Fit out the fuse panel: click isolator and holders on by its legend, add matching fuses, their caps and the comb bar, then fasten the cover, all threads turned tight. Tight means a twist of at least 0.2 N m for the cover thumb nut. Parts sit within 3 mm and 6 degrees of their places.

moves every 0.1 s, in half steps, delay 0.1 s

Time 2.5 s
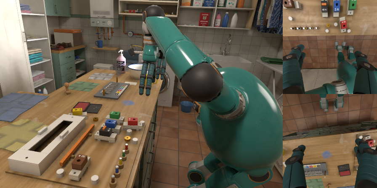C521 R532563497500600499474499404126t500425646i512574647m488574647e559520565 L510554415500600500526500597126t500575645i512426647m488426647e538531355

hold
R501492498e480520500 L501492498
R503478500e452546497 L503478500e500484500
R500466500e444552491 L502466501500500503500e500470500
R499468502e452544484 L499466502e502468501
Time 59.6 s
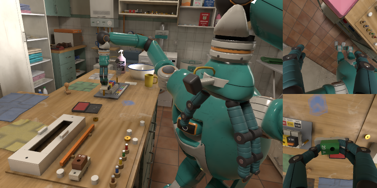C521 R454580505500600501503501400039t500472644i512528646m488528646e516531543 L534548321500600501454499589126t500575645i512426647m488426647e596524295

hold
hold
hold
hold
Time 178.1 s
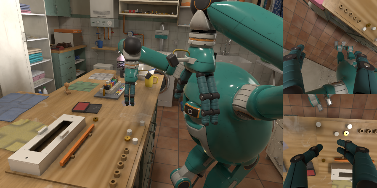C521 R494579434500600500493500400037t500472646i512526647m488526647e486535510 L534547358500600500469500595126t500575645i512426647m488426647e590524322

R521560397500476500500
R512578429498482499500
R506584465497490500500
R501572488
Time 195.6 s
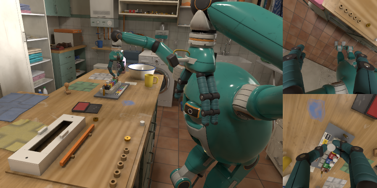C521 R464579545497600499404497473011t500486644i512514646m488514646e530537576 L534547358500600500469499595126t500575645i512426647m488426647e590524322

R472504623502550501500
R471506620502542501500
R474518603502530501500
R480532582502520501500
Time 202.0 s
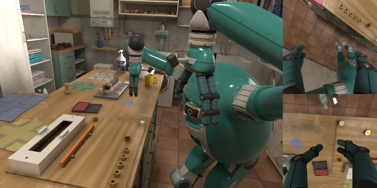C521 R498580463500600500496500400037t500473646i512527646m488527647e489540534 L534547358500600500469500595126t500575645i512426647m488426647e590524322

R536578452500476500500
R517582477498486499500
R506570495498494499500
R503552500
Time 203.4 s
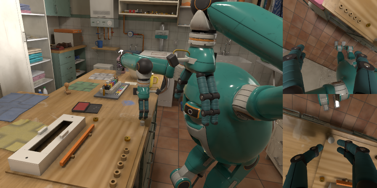C521 R507604451500600500515500401035t500474646i512526646m488526647e483553521 L534547358500600500469500595126t500575645i512426647m488426647e590524322

R503534500t500505500i500494500m500494500
R502524501t500505500i500494500m500494500
R502516501t500505500i500494500m500494500
Rt500505500i500494500m500494500
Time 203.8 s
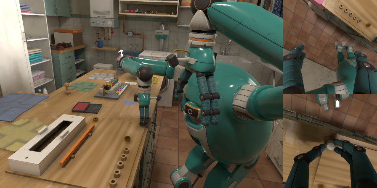C521 R508611451500600500515500401021t500481646i512519647m488518647e483557520 L534547358500600500469500595126t500575645i512426647m488426647e590524322

Rt500501500i500494500m500499500
Ri500494499
Rt500510496i500494497m500491497
Rt500519492i500489495m500485494
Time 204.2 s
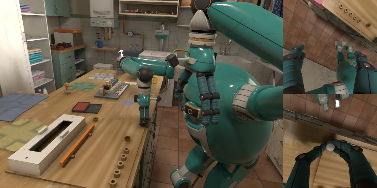C521 R508612451500600500515500401016t500482646i512515647m488516647e483558520 L534547358500600500469500595126t500575645i512426647m488426647e590524322

Rt500519492i500489495m500485494
R498496499i500488495
R500470500
R500436500m500485494e504454501
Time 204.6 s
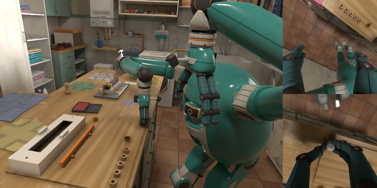C521 R508612451500600500515500401012t500485645i512514646m488514647e483558520 L534547358500600500469500595126t500575645i512426647m488426647e590524322

R499404502500508500500t500518492i500487495
R494386508500516500500
R479390529500524500500t500520491i500486494m500483493
R461406553500530500500t500522489i500484493m500482492
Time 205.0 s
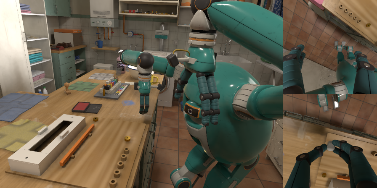C521 R507593451500600500510500400012t500485645i512514646m488514647e484546521 L534547358500600500470500595126t500575645i512426647m488426647e590524322

R445442579498536499500t500523489i500483493m500481492
R435474596500540500500
R436494607501542498500t500522489
R444500613500544500500e566496606
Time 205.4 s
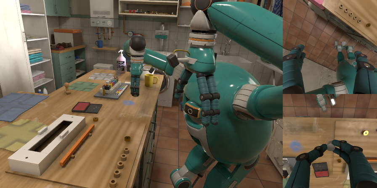C521 R496580467500600499484499401011t500485645i512513646m488514647e491540539 L534547358500600500469499595126t500575645i512426647m488426647e590524322

R452500616500546500500e577490601
R456500617502548501500
R460500619502550501500
R462500619499552502500
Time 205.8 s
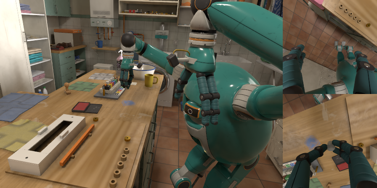C521 R485579491500600499452499412011t500485645i512513646m488514647e507539560 L534547358500600500469499595126t500575645i512426647m488426647e590524322

R462500619499552502500
R464500620502552501500
R467500620502552501500
R467500620502552501500
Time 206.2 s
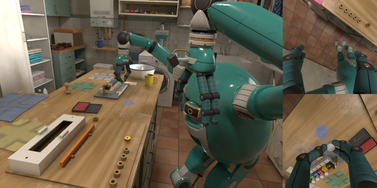C521 R477579517499600498422498437011t500485645i512513646m488514647e524537573 L534547358500600500469499595126t500575645i512426647m488426647e590524322

R467500620502550501500
R467500620502548501500
R467500620500546503500
R467502620500546503500
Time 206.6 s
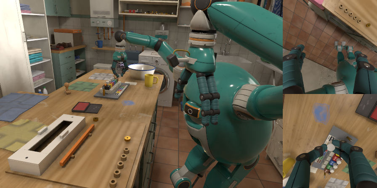C521 R470579543498600499405498470011t500485645i512513646m488514647e535535577 L534547358500600500469500595126t500575645i512426647m488426647e590524322

R468502621502542501500
R468502621502538501500
R468504618502534501500
R467508612502530501500
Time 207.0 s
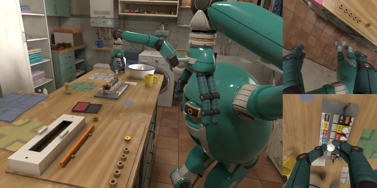C521 R462579569497600500400497502011t500485645i512513646m488514647e537534578 L534547358500600500469500595126t500575645i512426647m488426647e590524322

R472520599502522501500
R478532578502514501500
R483540550
R489540525
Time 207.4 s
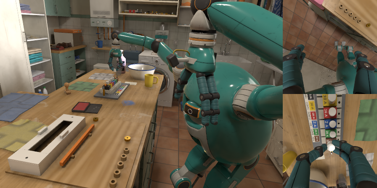C521 R457583590496600500402496519011t500485645i512513646m488514647e531537576 L534547358500600500469500595126t500575645i512426647m488426647e590524322

R497528508
hold
R500502500
hold
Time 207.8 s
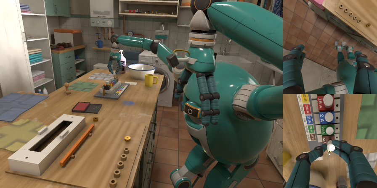C521 R455589594496600501402496519011t500485645i512513646m488514647e530538576 L534547358500600500469500595126t500575645i512426647m488426647e590524322

hold
hold
hold
R500512500
R500524500
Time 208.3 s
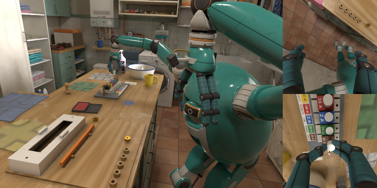C521 R455589594496600501402496519011t500485645i512513646m488514647e529538576 L534547358500600500469500595126t500575645i512426647m488426647e590524322

R500526500
R500518500
R500512500
R500510500
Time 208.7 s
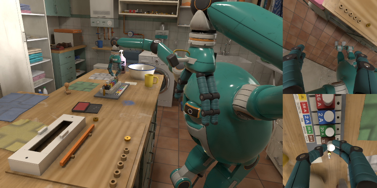C521 R455594594496600501402496519011t500485645i512513646m488514647e530539576 L534547358500600500469500595126t500575645i512426647m488426647e590524322

hold
hold
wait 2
R500506500
R500514500
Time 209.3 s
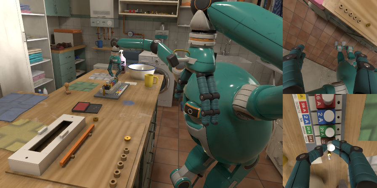C521 R455595594496600501402496519011t500485645i512513646m488514647e530539576 L534547358500600500469500595126t500575645i512426647m488426647e590524322

R500518500
R500516500
R500518500
R499522502
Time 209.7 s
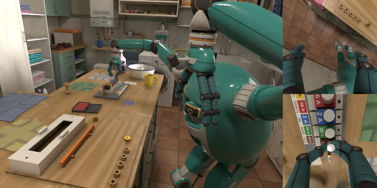C521 R455597594495600501402495519011t500486645i512513646m488514647e530539577 L534547358500600500469500595126t500575645i512426647m488426647e590524322

R499524502500500497500
R499526502
hold
hold
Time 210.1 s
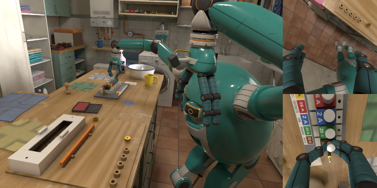C521 R455598593495600501402495520010t500486644i512513646m488514646e530539577 L535548357500600501470499595126t500575645i512426647m488426647e590524322

R499514502t500516493i500487495m500486495
R499504502t500506498i500496499m500495499
R499500502t500499500i500501500m500501500
R499498502t500498500i500502500m500502500
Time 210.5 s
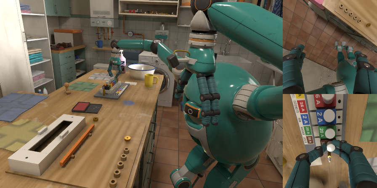C521 R455597594496600501402496519012t500485645i512514646m488514647e530539576 L534548358500600500469500595126t500575645i512426647m488426647e590524322

R500494500t500498500i500503500m500503500
R500486500t500497500i500504500m500504500
R501460496t500494500i500506500m500506500
R500436483i500506500
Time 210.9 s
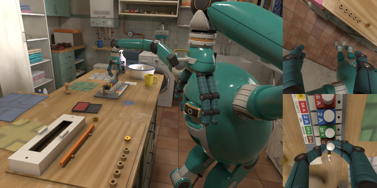C521 R455595594496600501402496519020t500481645i512518647m488518647e530539576 L534547358500600500469500595126t500575645i512426647m488426647e590524322

R501426448500496500500t500497500i500503500
R500430413501494498500m500501500
R498454387503490500500
R498482374503488500500
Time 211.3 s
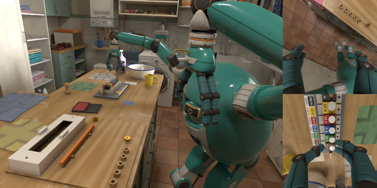C521 R455580580496600501401496516028t500477645i512522647m488522647e530537576 L534547358500600500469500595126t500575645i512426647m488426647e590524322

R499496370500486500500
R498500367500486500500
R500500368500484500500
R500500368501484498500
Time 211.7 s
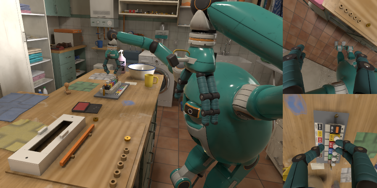C521 R455579552496600503400495506028t500477645i512522647m488522647e527538575 L534547358500600500469500595126t500575645i512426647m488426647e590524322

R499500370501484498500e441516469
R499500370500486500500e437514461
R500500378500488500500e436514455
R501502391500490500500e439520455
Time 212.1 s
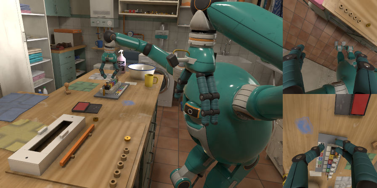C521 R455579524495600504400496495028t500477645i512522647m488522647e515541568 L534548358500600500469500595126t500575645i512426647m488426647e590524322

R500500406500492500500e446516455
R500502423500494500500e455508457
R499500454e475504474
R501500486
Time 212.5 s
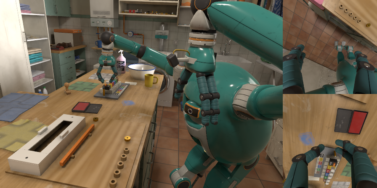C521 R455579505495600504401496489028t500477645i512522647m488522647e503545559 L534547358500600500470500595126t500575645i512426647m488426647e590524322

R500500500
hold
hold
hold
B504501503
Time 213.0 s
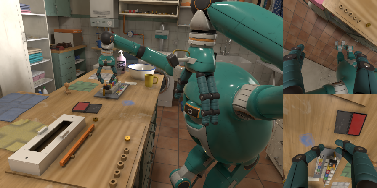C521 R455579505495600504401495489028t500477645i512522647m488522647e502545557 L534547358500600500469500595126t500575645i512426647m488426647e590524322

B516505513
B531510525
B544515535
B549517540
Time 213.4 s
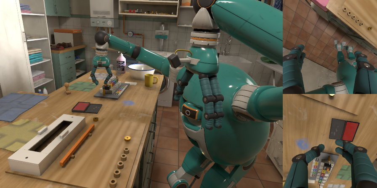C521 R446579493494600503401495484028t500477645i512522647m488522647e493545550 L533547350499600500465500594126t500575645i512426647m488426647e590524318

B547516538
B538513531
B523508519
hold
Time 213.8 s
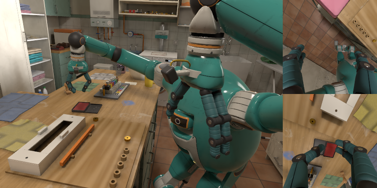C521 R427580463495600503403496474028t500477645i512522647m488522647e467545525 L527548330500600501455499589126t500575645i512426647m488426647e589524305

hold
hold
hold
hold
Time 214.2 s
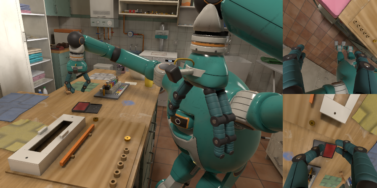C521 R427579464494600503404495474028t500477645i512522647m488522647e465545522 L528547331499600500455500589126t500575645i512426647m488426647e589524304

hold
hold
hold
hold
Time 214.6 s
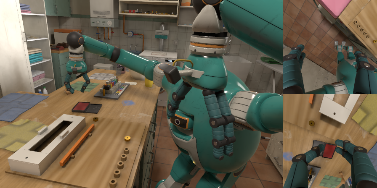C521 R427579463495600503404495474028t500477645i512522647m488522647e465545522 L528547330500600500455500589126t500575645i512426647m488426647e589524304

hold
R505500469t500504500i500495500m500495500
R511500434
R513500401500504500500t500500501i500499500m500499500e466492428 Le500500500
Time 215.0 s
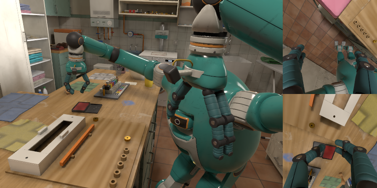C521 R428579459495600503404496474024t500479645i512520647m488520647e464545521 L528547330500600500455500589126t500575645i512426647m488426647e589524304

R516500383502508501500t500505498i500495498m500495498e468474412
R521498374502512501500t500502500i500499500m500499500e471472401
R521500374502516501500t500505499i500496499m500495499e477472393
R521500374502520501500t500508497i500493498m500493498e483480388
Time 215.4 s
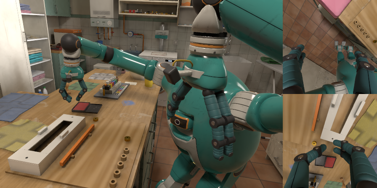C521 R432579434495600504402496481017t500483645i512516646m488517646e457542502 L528547330500600500455500589126t500575645i512426647m488426647e589524304

R521502374502522501500t500499501i500501501m500501501e492478382
R520502375502522501500m500503501e502478380
R518496374500522503500e513478381
R520504375502522501500
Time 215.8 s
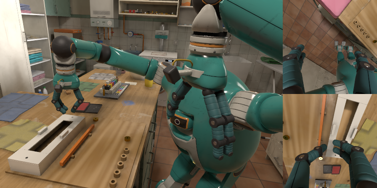C521 R436579407495600507400495497016t500483645i512516647m488516646e455536477 L528547330500600500455500589126t500575645i512426647m488426647e589524304

R521510377500520500500
R520534385499518502500
R515560402500516503500
R510578435502512501500
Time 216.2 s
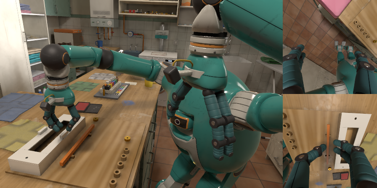C521 R440582384496600508401495510017t500482646i512517647m488517647e461537450 L528547330500600500455500589126t500575645i512426647m488426647e589524304

R505582466
R499570487497502500500
R500552497
R500528500e495508504
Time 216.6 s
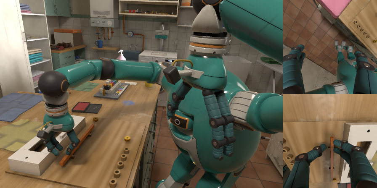C521 R441600375496600509401495516017t500482646i512517647m488517647e464546440 L528547330500600500455500589126t500575645i512426647m488426647e589524304

R500512500
hold
hold
hold
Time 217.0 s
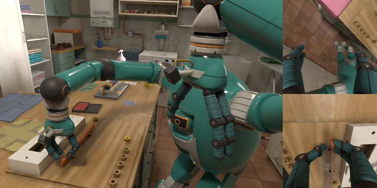C521 R441602375496600508401495515017t500482646i512517647m488517647e463548441 L528547330500600500455500589126t500575645i512426647m488426647e589524304

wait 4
R500500503
hold
hold
hold
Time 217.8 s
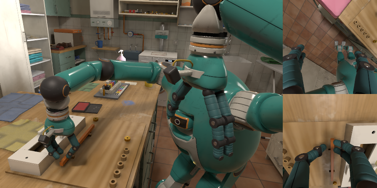C521 R441602375496600508401495515017t500482646i512517647m488517647e463548442 L528547330500600500455500589126t500575645i512426647m488426647e589524304

R492506507502504501500
R486512512502506501500
R486516512500504500500
R492516507500502500500
